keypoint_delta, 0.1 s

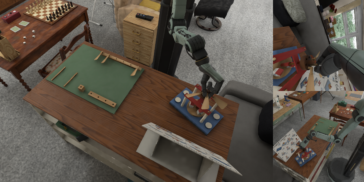R 377 734 491, -13 84 -52, 90 -11 -41, 0, tips 20 45 149, 22 67 151, 8 53 82, -13 50 72. Base. Camera 1851, 2 82 57, 100 -2 0

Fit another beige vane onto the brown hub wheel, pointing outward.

R501501499500499498500499498t501504499i501496499m500500500r500500500 B500500500
